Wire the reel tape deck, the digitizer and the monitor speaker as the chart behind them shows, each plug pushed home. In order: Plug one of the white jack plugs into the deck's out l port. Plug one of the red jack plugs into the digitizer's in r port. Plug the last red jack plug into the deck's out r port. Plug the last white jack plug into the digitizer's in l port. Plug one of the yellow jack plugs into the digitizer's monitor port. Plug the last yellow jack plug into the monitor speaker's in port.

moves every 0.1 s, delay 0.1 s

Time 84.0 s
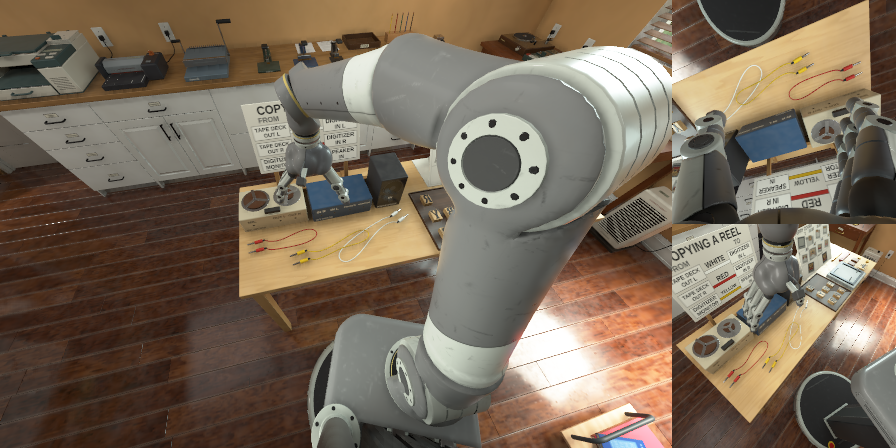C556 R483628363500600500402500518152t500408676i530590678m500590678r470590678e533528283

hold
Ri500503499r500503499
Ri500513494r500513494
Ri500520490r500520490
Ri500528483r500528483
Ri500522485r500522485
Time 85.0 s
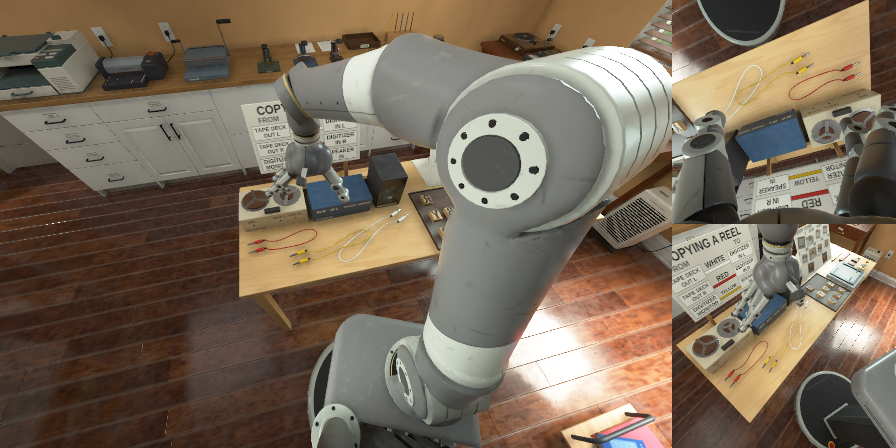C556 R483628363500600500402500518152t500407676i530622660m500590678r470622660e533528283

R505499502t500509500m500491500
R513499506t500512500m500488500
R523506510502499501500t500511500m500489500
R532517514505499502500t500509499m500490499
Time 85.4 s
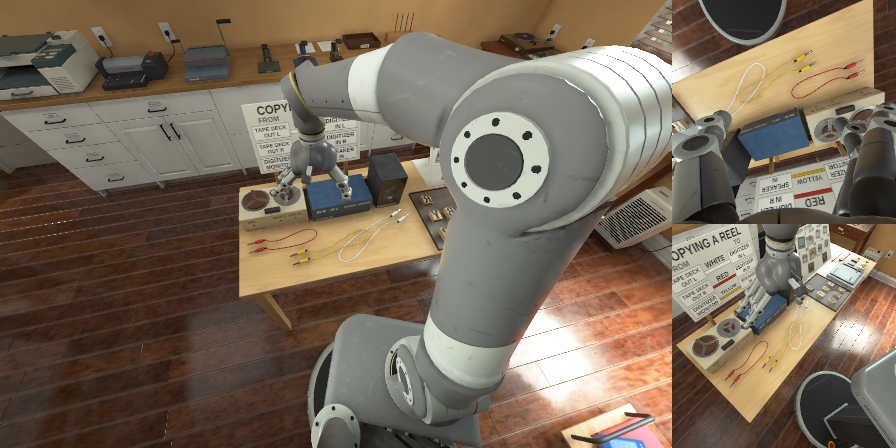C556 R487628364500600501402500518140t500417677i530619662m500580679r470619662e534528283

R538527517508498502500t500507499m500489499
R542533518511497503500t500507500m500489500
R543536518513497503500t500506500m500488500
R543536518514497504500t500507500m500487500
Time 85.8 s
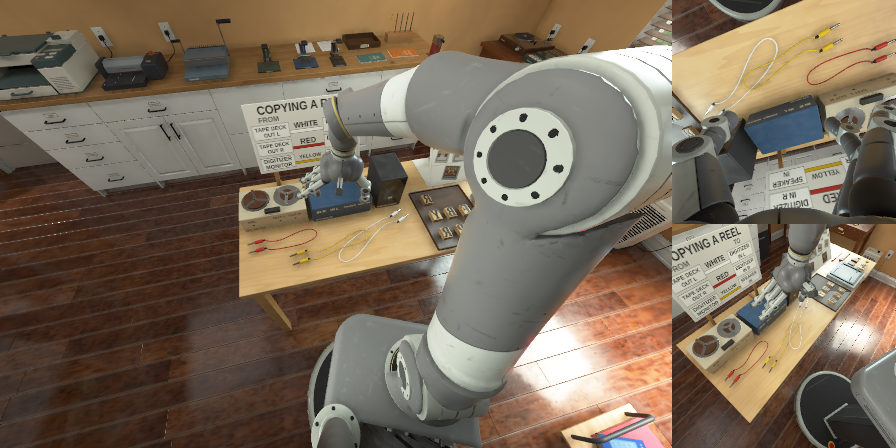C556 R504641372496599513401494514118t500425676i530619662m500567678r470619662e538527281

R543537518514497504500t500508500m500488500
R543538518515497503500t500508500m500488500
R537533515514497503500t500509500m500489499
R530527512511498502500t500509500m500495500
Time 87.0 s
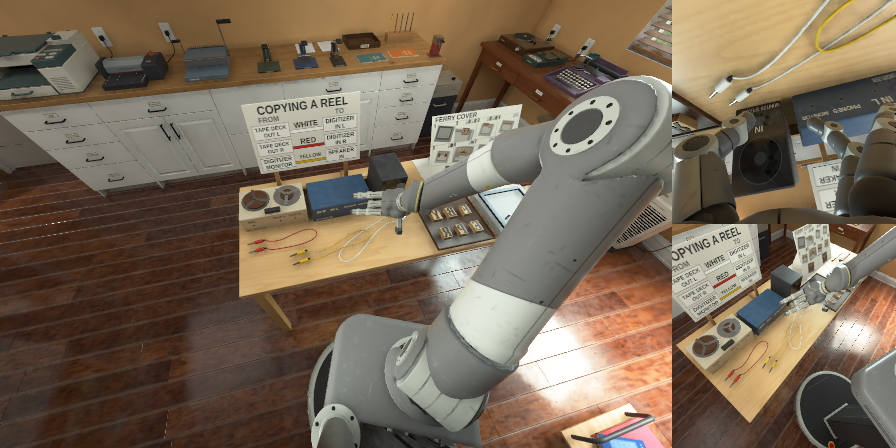C556 R547682391483582555402481499071t500449676i530623659m500543676r470623659e573541301

R509519504t500503499i500501498m500502501r500501498
R503509501501500500500t500500499i500503497r500503497
Ri500505496m500509501r500505496
R500500500
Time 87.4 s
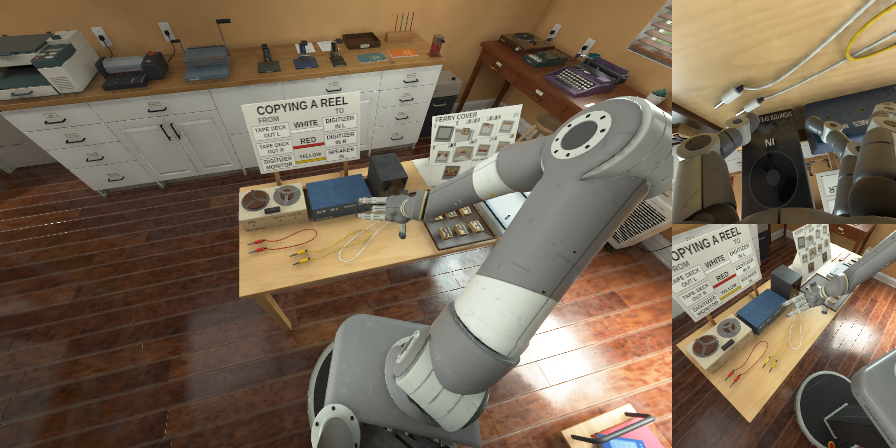C556 R551689393483581557402481497066t500453675i530620661m500543677r470620661e582549306

Ri500505496r500505496
Ri500502498r500502498
hold
R500505499i500501499r500501498
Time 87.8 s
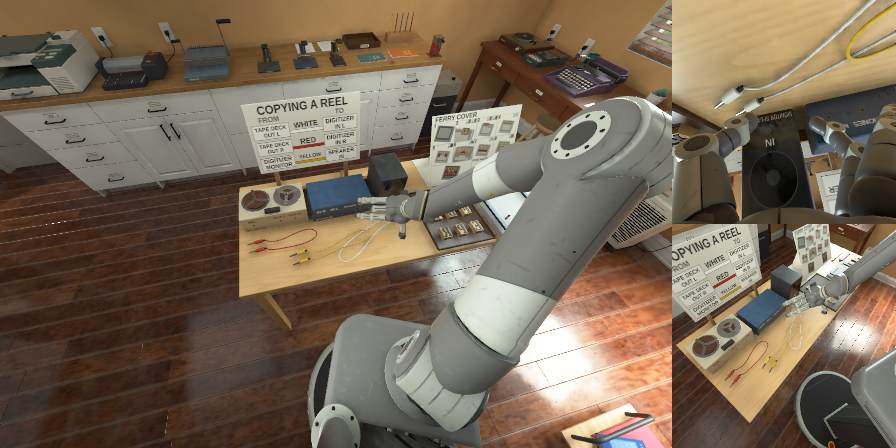C556 R551689393483580557402481497070t500452675i530623658m500545677r470623658e582549306

R499512498500501500500i500503497r500503497
R499514499
R500512499
R501509499
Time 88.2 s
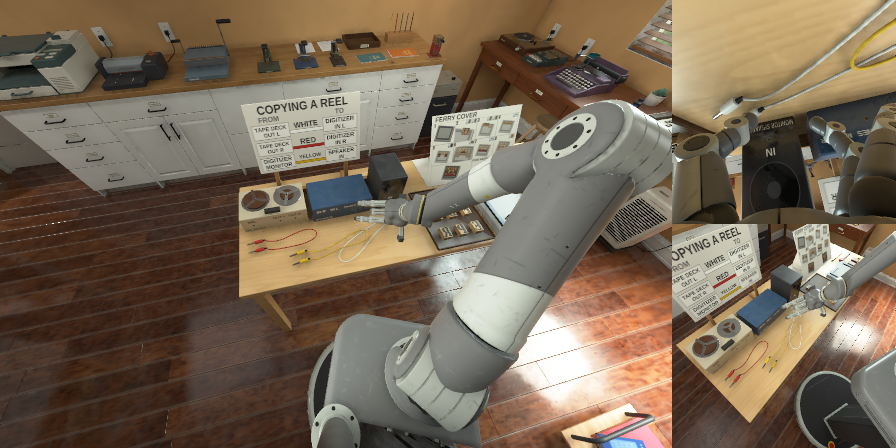C556 R551694393483580557402481498070t500452675i530623659m500546677r470622660e582551309

R500509499r500504496
R503507496
R507504491
R511503486
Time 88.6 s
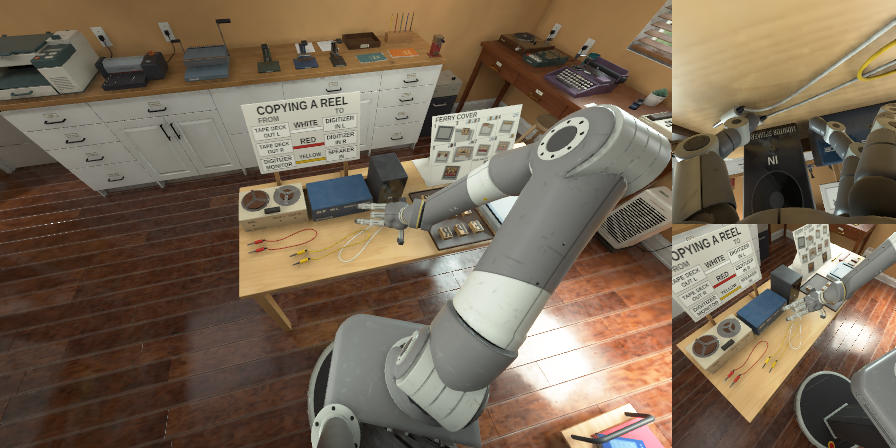C556 R552697391484580557402481498069t500453674i530623659m500546677r470622659e584554311

R513502484r500503498
R511498486e516499485
R508491490t500497500e511495484
R510485496497505500500
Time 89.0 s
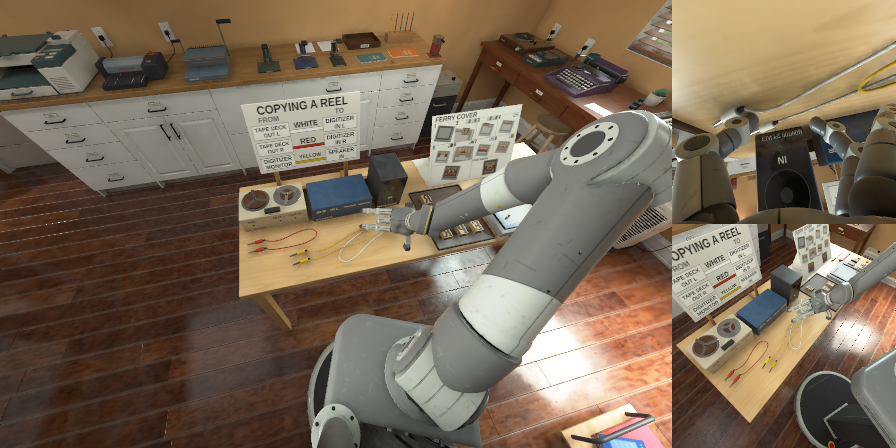C556 R556696385484580557402481498069t500453674i530623659m500546677r470624658e588553306

R512482499494511499500t500499500
R512487501493513498500
R513494501493514497500
R513498501494514497500e457489509
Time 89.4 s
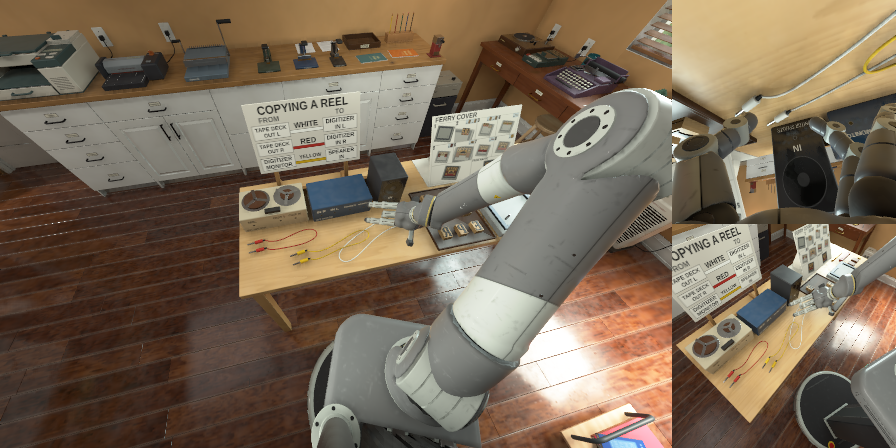C556 R562690385494585552402484515070t500452674i530623659m500546677r470625657e579545303

R511498502495514497500e459492509
R511498501495513496500e459494509
R510500501496512496500
R510500501497512496500
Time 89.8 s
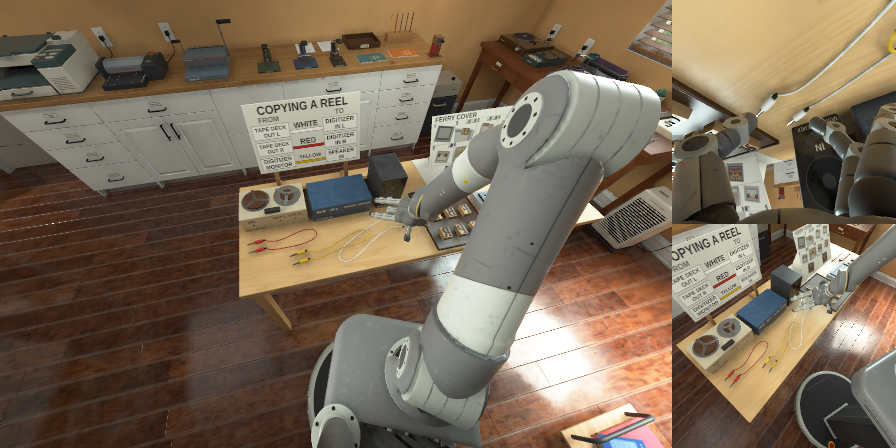C556 R567690385507589546407489535070t500452674i530623659m500546677r470625657e563541307

R509503501497510497500
R508506501498508497500
R507506500499505498500
hold
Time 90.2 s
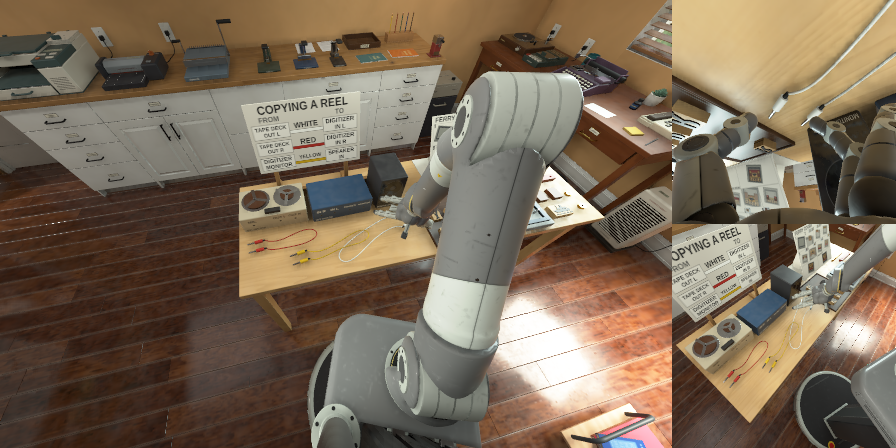C556 R571692385516590541412494548070t500452674i530623659m500546677r470625657e549542311

hold
hold
Rt500503496i500502498m500497496
R500500500t500508491m500489484
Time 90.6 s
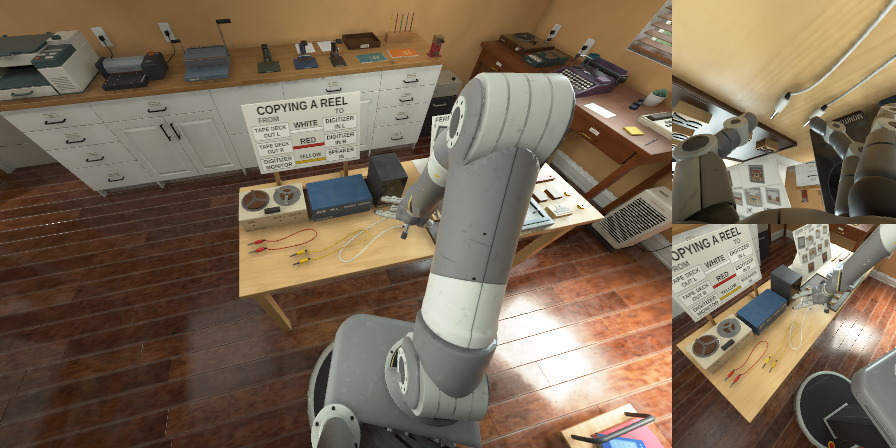C556 R572692385517590541413494548070t500452674i530623659m500545676r470625657e548543312

Rt500512484m500488484
Rt500511487m500490489
Rt500508491m500497496
Rm500495499
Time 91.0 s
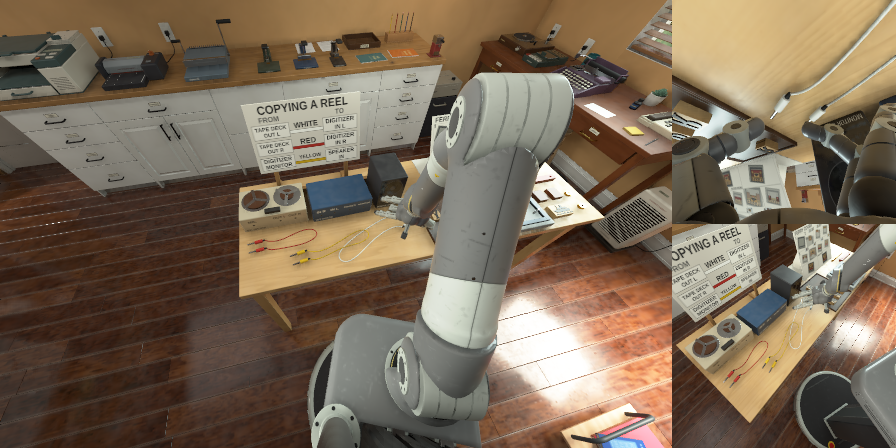C556 R572692385517590541413494548044t500465660i530622660m500532661r470625657e547543312

Rt500503499
Rm500499500
Rt500496505i500502498m500493498r500498502
Rt500501501i500504496m500499500r500501500
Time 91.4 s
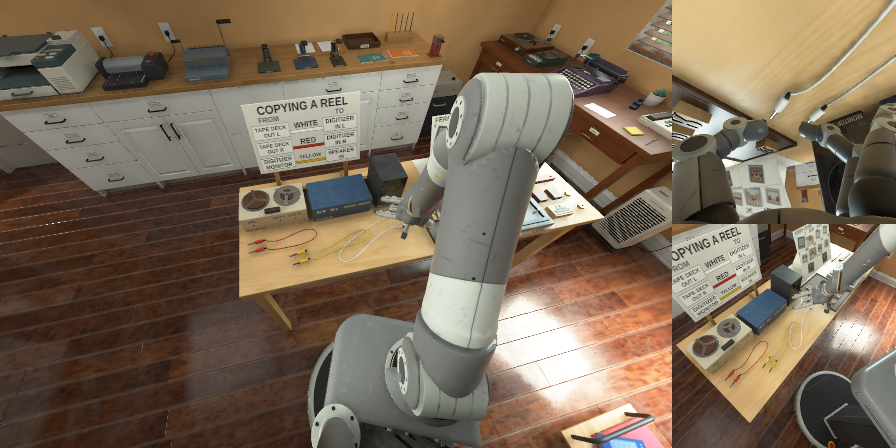C556 R572692385517590541413494548037t500468657i530622660m500529660r470625657e547543312

Rt500502500
R500503501499498499500
R500508503499496499500i500503497r500499500
R499514503500495500500
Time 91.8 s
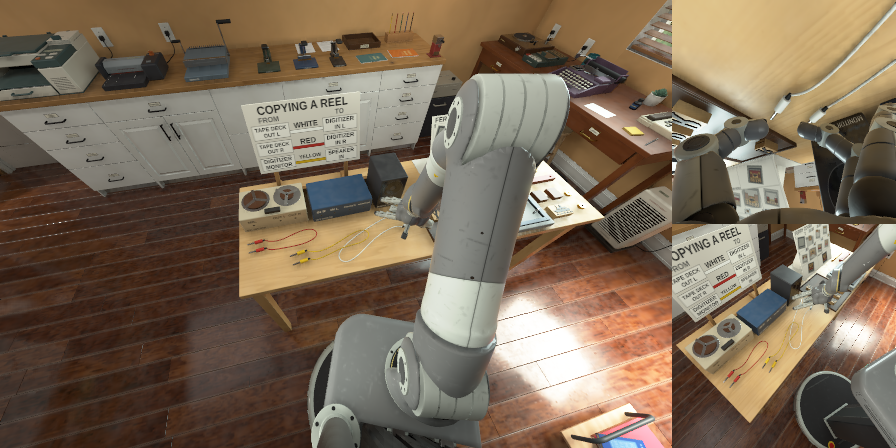C556 R572693386517590540411496546035t500469658i530621660m500527660r470624657e547543313

R501518503500495500500r500502498
R501516502500497500500i500503497
R499511501
R500508499i500503497
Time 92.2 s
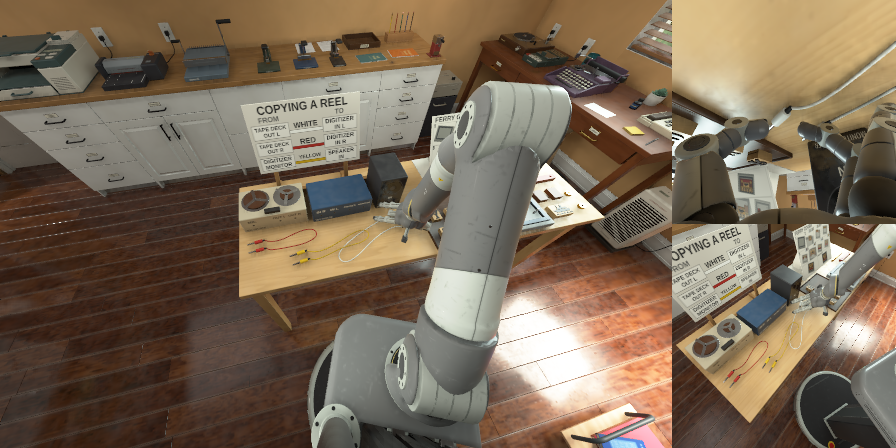C556 R571700386515590541409496541034t500469658i530620661m500527660r470622659e554547317

R500508499i500503497
R500508500i500505496
R500509500i500505496
Ri500506494
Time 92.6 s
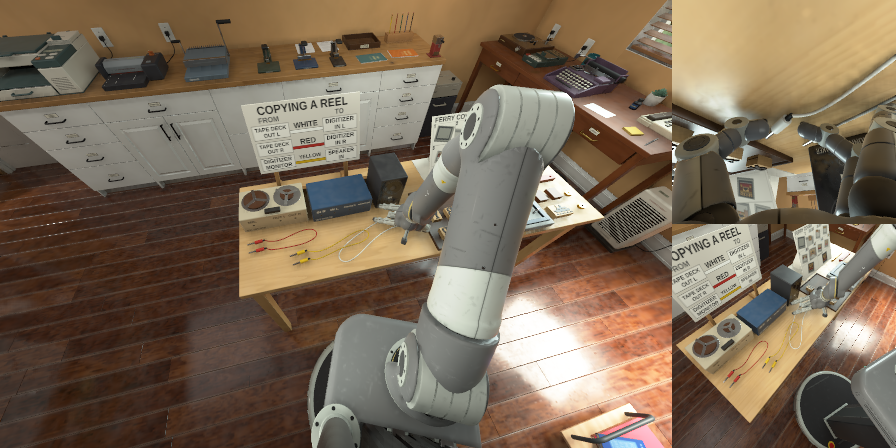C556 R571703387513590542409494541034t500470658i530622660m500527660r470623658e557550319

R499506499i500506494
Ri500502497
Ri500499500
Rt500501502i500498502m500498501r500502498
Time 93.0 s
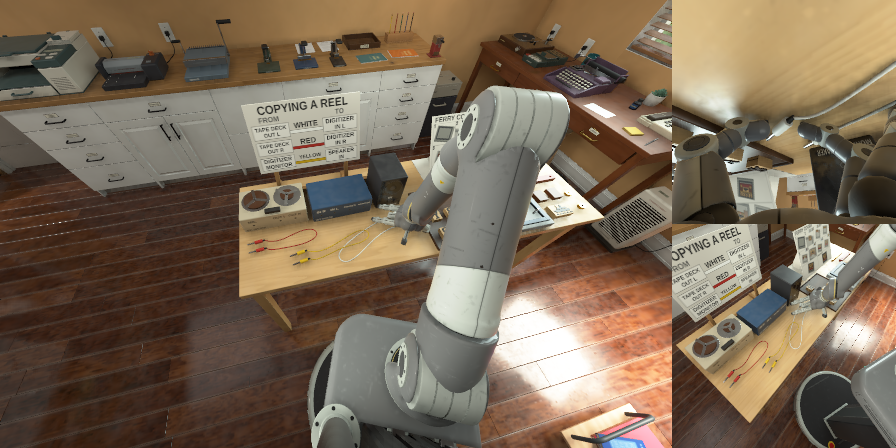C556 R572703387515590541409496541033t500471656i530628654m500527660r470623658e557550320

R498504499t500504501i500498503m500495500
R498503499t500504501m500495500
R498503499t500504501m500495500r500502498
Rt500503501m500495500
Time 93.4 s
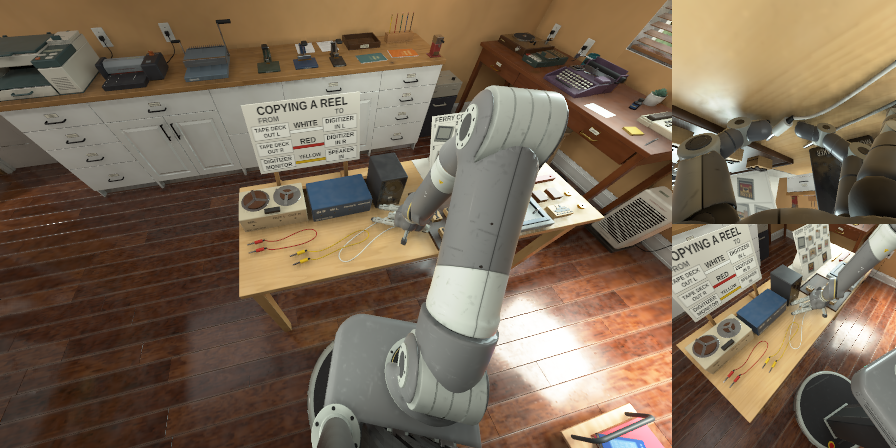C556 R572703387514590541409496541026t500473657i530627655m500523660r470622659e556550320

Rm500495500
Rt500503501m500495500
Rt500503501m500495500
R498503499t500504501m500495500
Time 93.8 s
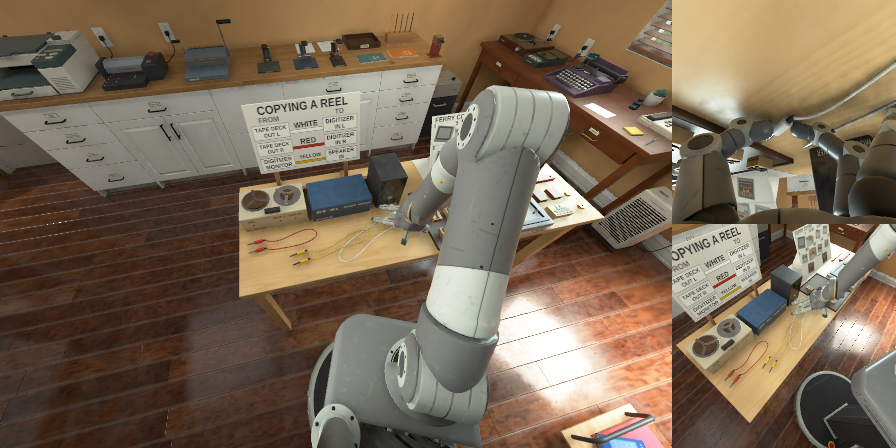C556 R572703387515590541409496541019t500475657i530627655m500518660r470622660e556550320

Rt500504501m500495500
Rt500504500m500495500
Rt500504500m500495500
Rt500501500m500499500
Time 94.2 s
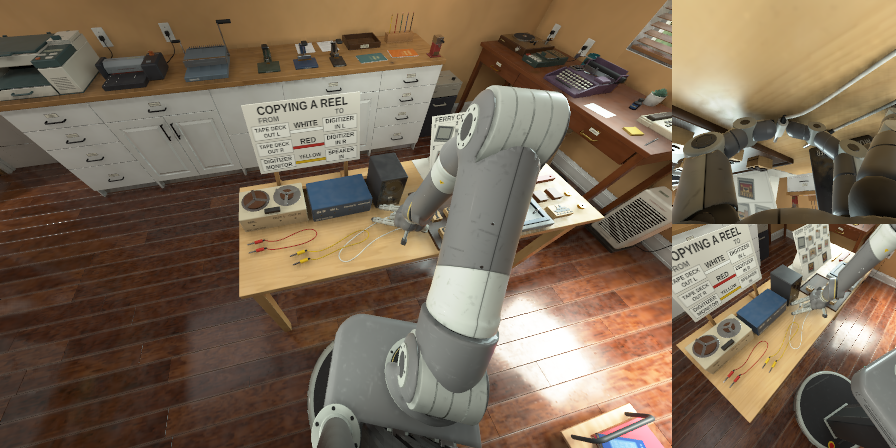C556 R572703386515590541409496542010t500479657i530627655m500512660r470622660e556550319

R499502499t500504498i500497503m500492495r500501499
Rt500511494i500494506m500481487r500498501
R499503500t500517490i500492507m500473480r500494504
Ri500491508m500475482r500493506
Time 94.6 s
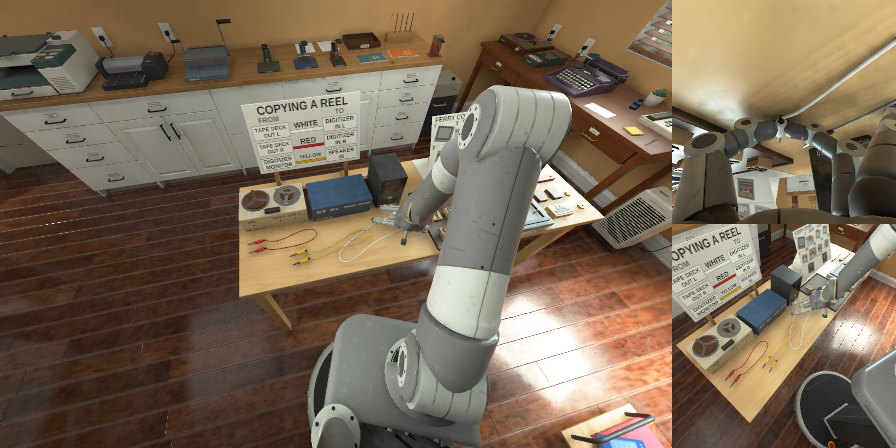C556 R572703386514590541409495542007t500480657i530626656m500510659r470618663e557550319

R500502499t500519490i500492507m500473482r500495504
Ri500492507r500497502
Ri500490508m500473481r500497502
Rt500518489i500490508r500497502
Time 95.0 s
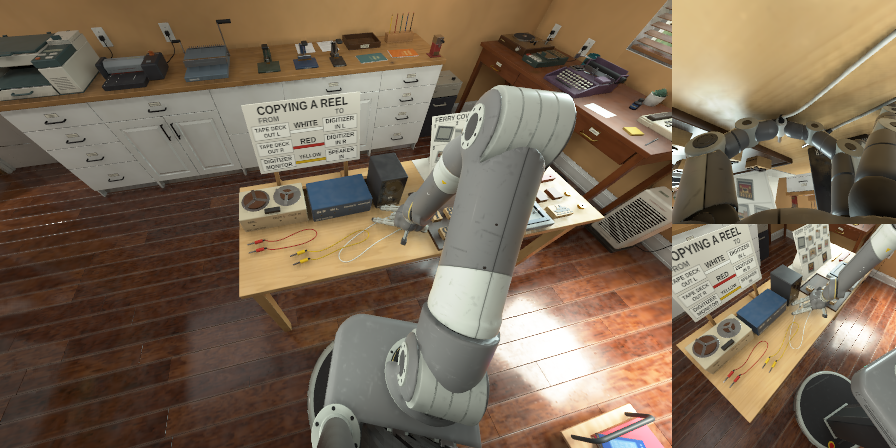C556 R571703386513590542409494541006t500481658i530623659m500510660r470610669e558550319

Rr500497502
Ri500492506r500497502
Ri500503497r500506495
Ri500506494r500510492
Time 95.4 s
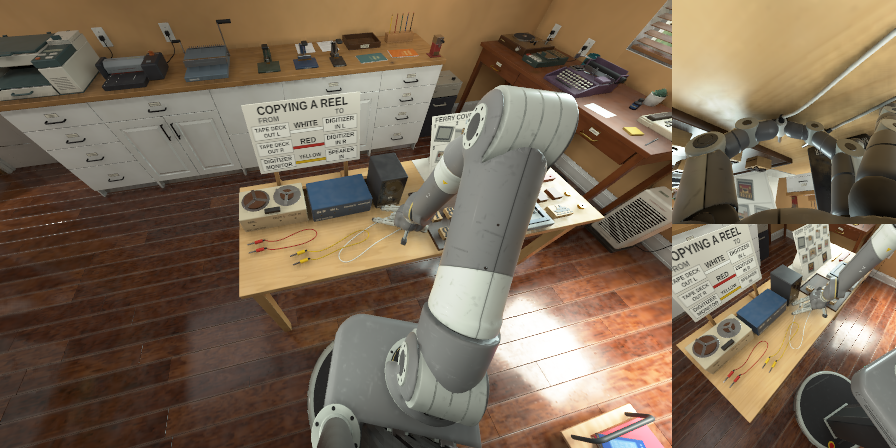C556 R571703386513590542409494541006t500481658i530622659m500510660r470607671e558550319

Rm500472480r500512491
Ri500501499r500514488
Ri500498502
hold
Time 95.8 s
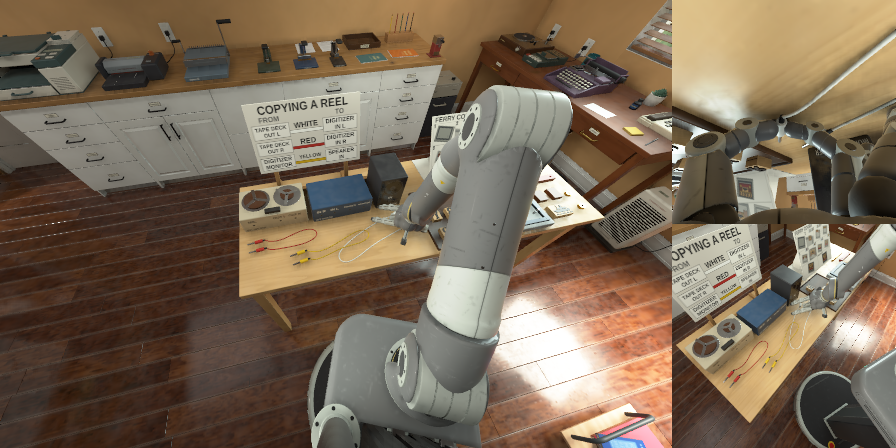C556 R571703386514590542409495541006t500481658i530627655m500510660r470622659e557550319

hold
Ri500494505
hold
hold
R495498497i500497503
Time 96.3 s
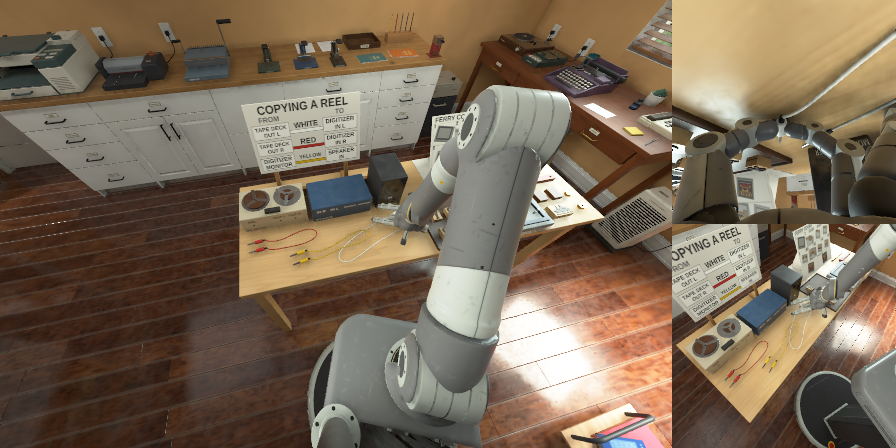C556 R571703386514590542409495541006t500481658i530625657m500510660r470626655e557550319

R487492493500499500500i500494505
R474487488500498500500i500494505
R464486484499497501500i500499501
R456489482498494503500i500502498
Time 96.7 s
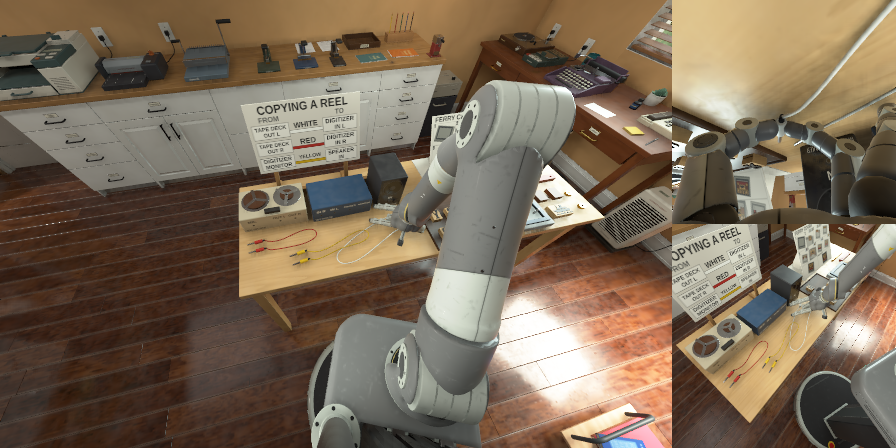C556 R565700383513590542409495540006t500481658i530619661m500510660r470626655e552546316

R451491480498492505500i500504497
R449493480498492506500
R448495481498491506500
R447497483499490507500
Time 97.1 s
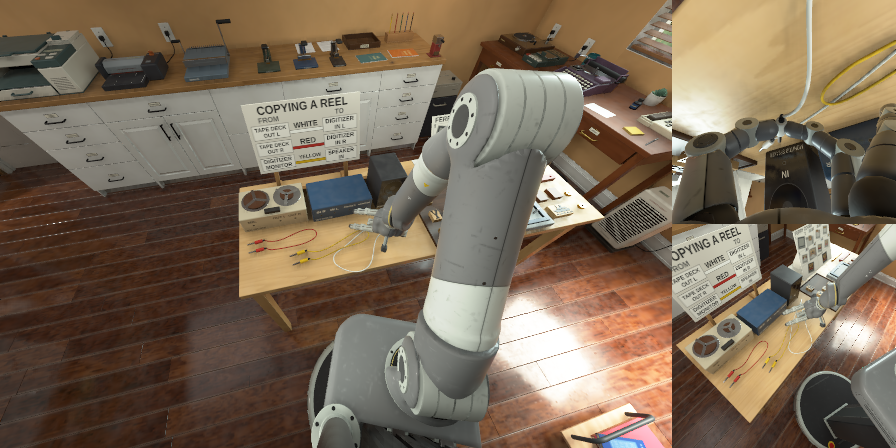C556 R543695375503591540405489530006t500481658i530623659m500510660r470626655e546541310

R447497484499490508500
R447497486499489508500e511501501
R445498488500489508500e513505505
R445499490500489508500e512508510
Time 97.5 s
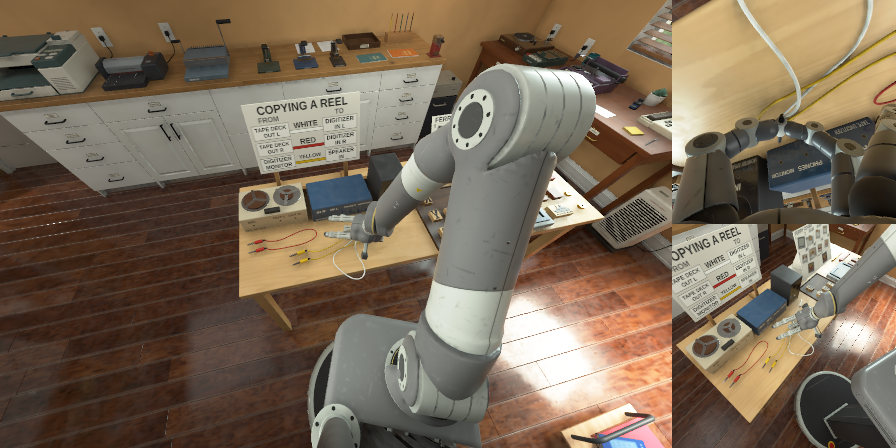C556 R519694368487592538403480516006t500481658i530623659m500510660r470626655e547540308

R446500491501489508500e511511514
R445500493501489509500e509514518
R444501495501489509500e507518521
R444502498502490508500
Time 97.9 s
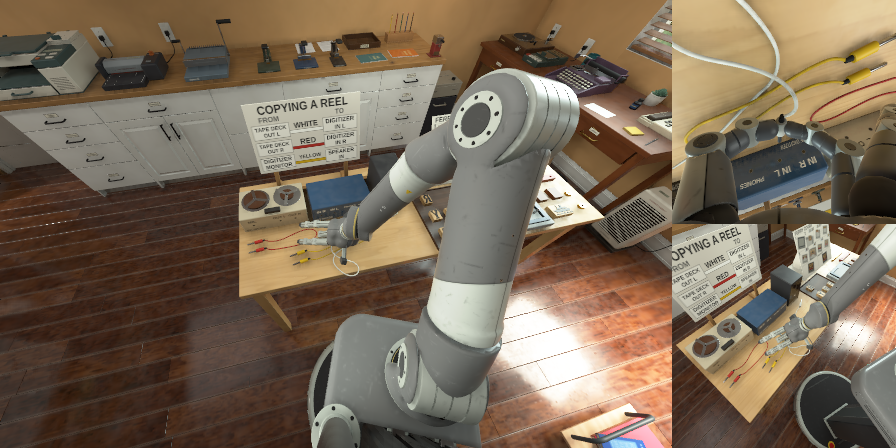C556 R494694363471589536405469499006t500481658i530623659m500510660r470626655e549544313

R444503500502491508500
R444503502503492508500
R445503504503493507500
R449504507502494505500
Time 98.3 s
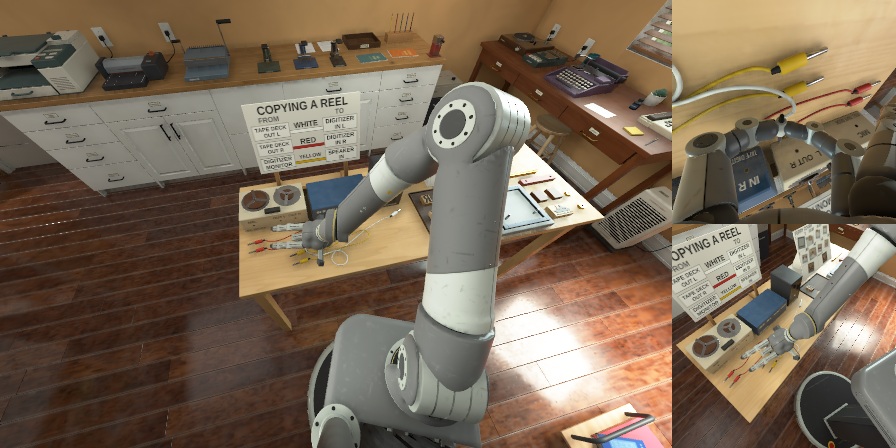C556 R469695363457584533410459485006t500481658i530623659m500510660r470626655e546552323

R455505510501495504500e484521517
R468505512
R482503512
R491501506501500501500
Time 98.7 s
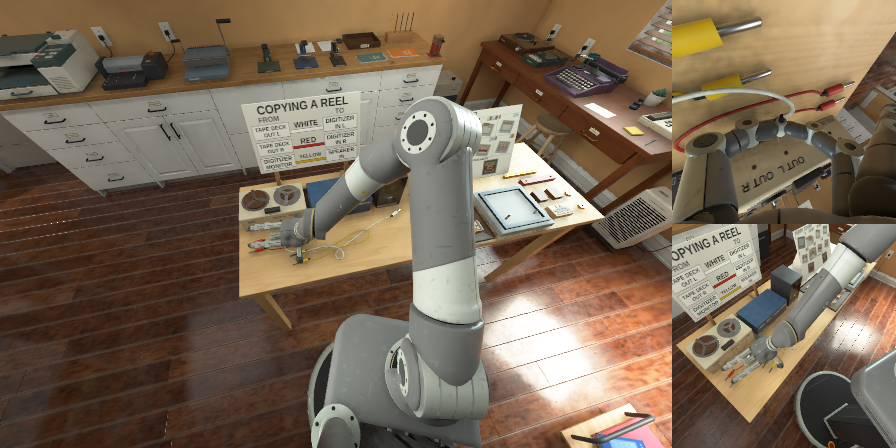C556 R449697367450581531413455478006t500481658i530623659m500510660r470626655e537559329

hold
hold
hold
hold
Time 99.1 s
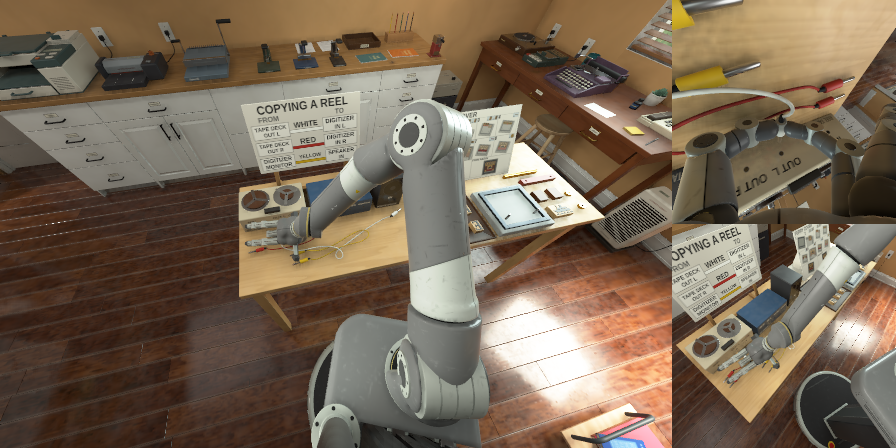C556 R447697369450580532414455478006t500481658i530623659m500510660r470626655e536561330

hold
R500496504500500501500
R499492508499500501500
R498493510499500501500
